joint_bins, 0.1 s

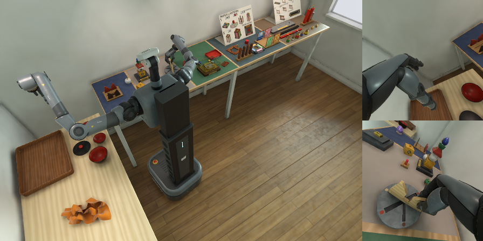R joints 42 59 -16 54 99 -92 -74, 595 -464 72, -3 8 -100, 38 92 6, 4, tips 17 34 123, 24 54 125, 6 55 125, -14 43 56. L joints -13 94 55 93 95 -95 3, 432 568 417, 0 0 -100, -100 0 0, 96, tips 17 13 122, 29 -106 123, 6 -107 125, -18 -107 121. Torso joints 596. Base. Camera -844 461 1300, 52 -36 -78, -62 -78 -5

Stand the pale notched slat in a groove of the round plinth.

128 128 128 128 128 128 128 0 128 128 128 128 128 128 128 128 128 128 128 128 128 129 127 127 128 129 128 255 128 128 128 128 128 128 128 128 128 128 128 128 128 128 128 128
